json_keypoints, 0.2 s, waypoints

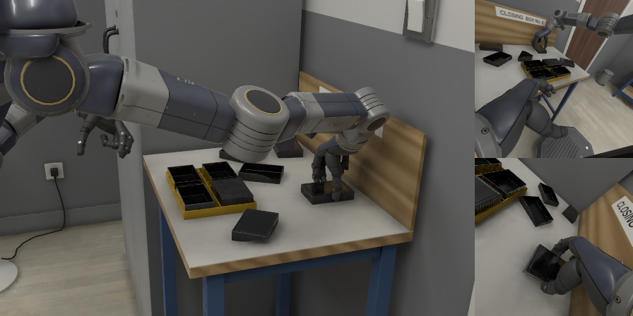R 663 -103 22, 0 -1 -100, 23 97 -1, 64, tips 15 6 125, 24 85 125, 7 85 125, -10 40 66, -21 39 59. L 244 198 81, -38 -69 -62, -88 48 0, 77, tips 15 -1 124, 24 -92 125, 6 -92 125, -10 -40 66, -21 -39 60. Base. Camera -38 -952 514, 45 81 -37, 88 -48 1
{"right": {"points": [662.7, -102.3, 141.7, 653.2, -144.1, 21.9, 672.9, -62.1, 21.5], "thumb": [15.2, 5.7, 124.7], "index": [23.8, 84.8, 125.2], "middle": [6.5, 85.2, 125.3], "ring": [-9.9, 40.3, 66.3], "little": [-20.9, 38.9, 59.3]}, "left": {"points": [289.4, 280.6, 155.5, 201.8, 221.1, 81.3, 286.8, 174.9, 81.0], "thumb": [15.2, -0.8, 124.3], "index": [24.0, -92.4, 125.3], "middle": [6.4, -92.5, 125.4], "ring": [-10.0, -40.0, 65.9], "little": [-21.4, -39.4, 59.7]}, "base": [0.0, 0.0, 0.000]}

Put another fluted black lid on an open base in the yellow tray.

{"right": {"points": [662.5, -102.1, 141.2, 654.7, -137.1, 21.4, 671.0, -68.7, 21.0], "thumb": [15.2, 8.0, 124.7], "index": [23.8, 84.0, 125.2], "middle": [6.5, 86.4, 125.2], "ring": [-9.7, 40.5, 66.0], "little": [-21.4, 39.3, 59.9]}, "left": {"points": [289.5, 280.6, 155.4, 201.7, 221.2, 81.1, 287.2, 174.7, 80.9], "thumb": [15.2, -0.2, 124.3], "index": [24.0, -92.6, 125.3], "middle": [6.3, -92.7, 125.4], "ring": [-10.1, -40.1, 65.2], "little": [-21.2, -39.4, 59.8]}}
